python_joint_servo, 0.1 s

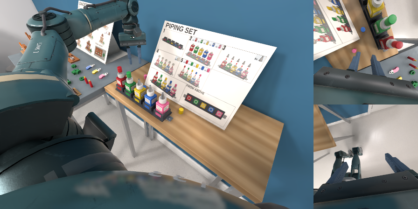R joints 119 80 -82 127 -62 115 -127, 287 -326 242, 0 0 -100, 0 -100 0, 110. L joints 103 66 -102 60 101 -99 -132, 466 527 115, -11 -13 -99, -80 60 1, 32. Torso joints 362. Base. Camera 89 54 432, 52 47 -72, 67 -75 0
right.servo_j([2.081, 1.397, -1.439, 2.215, -1.091, 2.004, -2.211])
right.gripper.move(0.110)
left.servo_j([1.792, 1.148, -1.772, 1.052, 1.769, -1.735, -2.309])
left.gripper.move(0.032)
torso.move(0.362)
base.move(0.000, 0.000, 0.000)

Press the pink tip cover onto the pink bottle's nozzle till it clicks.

left.servo_j([1.729, 1.042, -1.757, 0.823, 1.834, -1.745, -2.279])
